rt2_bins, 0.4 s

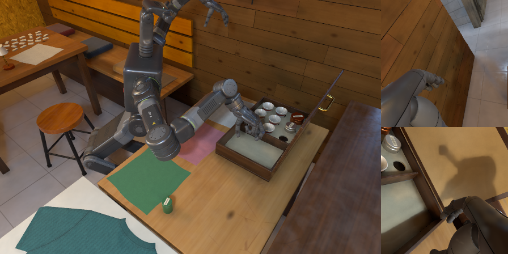R 462 -409 174, -4 -20 -98, 96 -28 1, 57, tips 16 11 125, 24 83 125, 7 83 125, -10 40 66, -21 39 60. L 419 319 351, 0 0 -100, -100 0 0, 96, tips 15 12 123, 21 -106 124, 4 -106 125, -13 -107 122, -28 -104 102. Base. Camera 210 -1150 899, 2 75 -67, 100 -5 -2

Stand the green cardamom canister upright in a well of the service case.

0 71 89 130 129 128 91 104 128 128 128 128 128 128 128 128 128 128 128 128 128 128 128 128 128 128 128 128 128 0 128 128 128 128 128 128 128 128 128 128 128 128 128 128 128 128 128 128
